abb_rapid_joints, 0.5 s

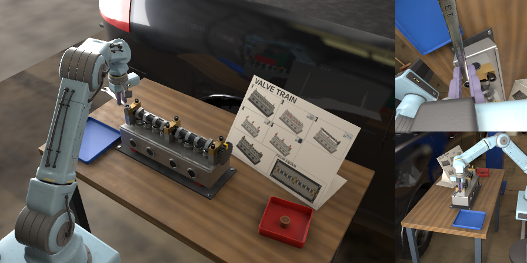R joints -14 38 17 82 -29 74 -66, 580 240 190, -4 3 -100, 97 -23 -4, 12. Torso joints 493. Base. Camera -224 -666 1030, 63 44 -64, 57 -82 0
MoveAbsJ [-13.8,38.0,16.8,81.9,-29.4,74.0,-65.9], vmax, fine, tool0;
g_MoveTo 11.7;
Set_torso [493.2];
Set_base [0.0,0.0,0.0];

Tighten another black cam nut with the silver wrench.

MoveAbsJ [-14.3,38.4,15.9,77.0,-30.9,80.3,-67.0], vmax, fine, tool0;
g_MoveTo 0.1;
